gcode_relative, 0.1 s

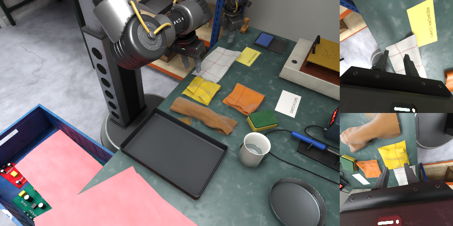R 321 -20 137, 19 15 -97, -98 5 -18, 42. L 320 300 89, 0 14 -99, 80 -60 -8, 42. Base. Camera 637 -634 741, -35 51 -79, 83 56 0

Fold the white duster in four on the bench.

T1 G91 G1 X6.9 Y-10.8 Z4.0 A-0.8 B1.2 C-0.1 S45.6
T2 G91 G1 X3.2 Y0.6 Z-0.4 A-0.5 B0.6 C-3.8 S44.8
